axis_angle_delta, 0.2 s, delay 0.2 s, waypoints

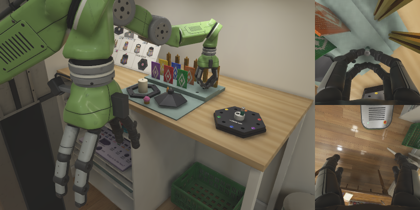R 362 -140 225, 0 0 -100, 0 100 0, 126, tips 18 -74 147, 18 74 147, -18 74 147, -18 -74 147. L 307 672 52, 0 0 -100, 86 52 0, 7, tips 18 11 146, 18 -12 146, -18 -5 143, -18 5 143. Base. Camera 586 -384 501, -40 79 -46, 89 45 1

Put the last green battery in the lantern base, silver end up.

right position: 0.0 0.0 0.0; rotation: 0.71 -0.70 0.02 0.1
left position: 0.4 -0.4 5.5; rotation: 0.77 -0.62 0.12 0.3; gripper: 0.0; thumb: 0.0 -2.6 -1.6; index: 0.0 3.8 -2.5; middle: 0.0 2.8 -2.0; ring: 0.0 -2.9 -2.0
base: 0.0 0.0 -0.1
